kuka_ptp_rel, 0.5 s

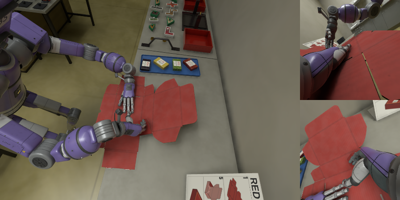R joints 84 17 -22 82 50 -80 71, 671 -52 855, -3 83 -56, 86 -27 -44, 61, tips 15 9 124, 21 84 126, 4 85 125, -12 86 122. L joints 83 35 -48 72 110 -61 -70, 588 85 729, 6 -40 -91, -17 90 -41, 30, tips 56 -104 75, 27 -143 97, 4 -153 102, -18 -145 98. Torso joints 278. Base. Camera 739 -380 1528, -2 55 -83, 99 12 6

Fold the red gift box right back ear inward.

R: PTP_REL {A1 -1.76, A2 8.37, A3 6.69, A4 2.47, A5 7.14, A6 -3.94, A7 -5.58}
R: GRIP(62.9)
R: SET_thumb({thumb_x 0.0, thumb_y -1.5, thumb_z 0.0})
R: SET_index({index_x 0.0, index_y 1.4, index_z 0.0})
R: SET_middle({middle_x 0.0, middle_y 1.1, middle_z -0.1})
R: SET_ring({ring_x 0.0, ring_y 1.6, ring_z 0.0})
L: PTP_REL {A1 0.04, A2 0.06, A3 0.03, A4 0.08, A5 0.02, A6 -0.06, A7 0.08}
L: GRIP(14.7)
L: SET_index({index_x 0.8, index_y -1.2, index_z -1.0})
L: SET_ring({ring_x 0.2, ring_y -0.5, ring_z -1.7})
